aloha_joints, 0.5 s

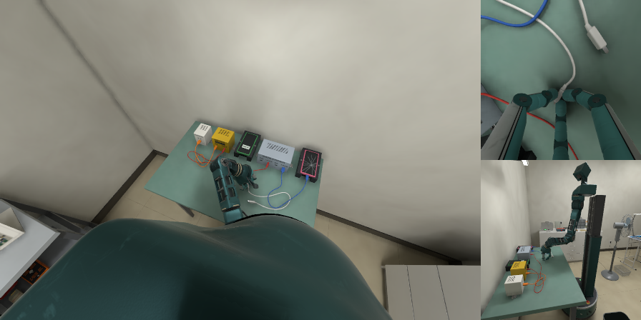R joints -47 13 88 -53 -102 -95, 413 183 17, 13 -16 -98, -63 75 -21, 9, tips 0 -14 153, 10 6 151, -11 6 152. Torso joints 722. Base. Head 30 57. Camera 90 35 783, 47 27 -84, 50 -87 0
[-0.812, 0.228, 1.538, -0.926, -1.776, -1.661, 0.06, 0.000, -0.014, 0.153, 0.010, 0.006, 0.151, -0.011, 0.006, 0.152, 0.722, 0.000, 0.000, 0.000, 0.522, 0.995]

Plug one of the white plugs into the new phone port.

[-0.812, 0.227, 1.537, -0.926, -1.775, -1.661, 0.12, 0.000, -0.018, 0.152, 0.014, 0.008, 0.151, -0.015, 0.009, 0.152, 0.721, 0.000, 0.000, 0.000, 0.521, 0.995]
